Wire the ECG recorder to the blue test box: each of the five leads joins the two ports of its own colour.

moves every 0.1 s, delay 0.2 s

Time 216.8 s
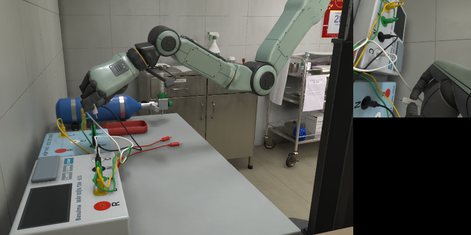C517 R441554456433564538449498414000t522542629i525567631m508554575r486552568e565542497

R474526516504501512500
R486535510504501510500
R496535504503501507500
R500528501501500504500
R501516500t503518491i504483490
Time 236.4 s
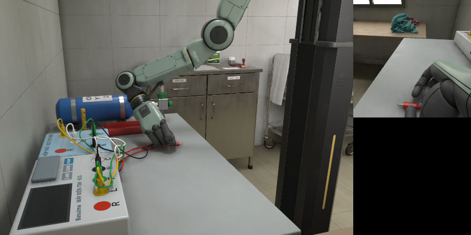C517 R501596491556583506511500401010t522536629i523577631m508552589r486548579e536508517

hold
R500503500
Rr501500501
hold
Ri500498500
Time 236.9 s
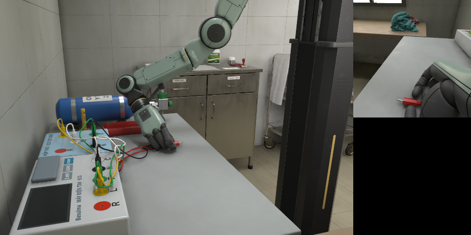C517 R501598491555584506511499401010t523536629i523577631m508552589r486548579e534508517

Rt500504500i501495500
hold
Ri501495500
Rt499502500i500495500
Ri500495500
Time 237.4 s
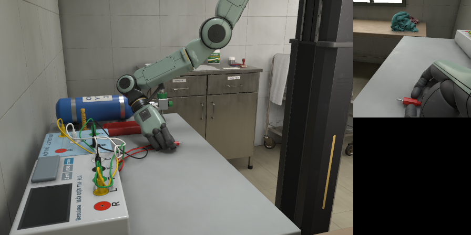C517 R501598491554584506511499401004t523539629i524572631m508552589r487548580e535508517

Rt499502500i500495500
Rt500501499i501498499r500501500
Rt500505498i501494497m500500497r500501497
Rt501509496i502491495m500500496r500500496
Rr500500496
